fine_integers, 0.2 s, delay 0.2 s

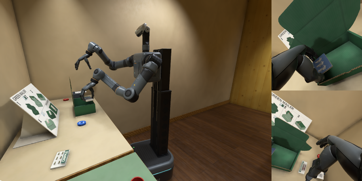R 590 -203 353, 0 0 -100, 100 -1 0, 96, tips 17 -13 122, 29 106 123, 6 107 125, -18 107 121. L 567 11 126, 0 0 -100, -95 -30 0, 56, tips 17 -11 124, 27 -83 124, 6 -83 124, -16 -81 121. Base. Camera 493 1060 440, -30 -92 -25, -95 31 -1
59046,-20304,35270,-22299,-22116,42,9600,1684,-1269,12194,2906,10596,12349,560,10700,12461,-1797,10679,12108,56747,1146,12611,-25340,18515,38,5590,1658,-1063,12371,2687,-8313,12444,560,-8293,12414,-1569,-8150,12073,0,0,0

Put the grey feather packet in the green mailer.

59063,-20291,35287,-22294,-22112,37,9600,1682,-1267,12195,2905,10593,12350,560,10697,12462,-1797,10676,12109,59679,-7922,12067,-24364,19782,-13,4137,1788,-1979,12273,2789,-7833,12438,560,-8022,12412,-1571,-8071,12071,-2,0,6
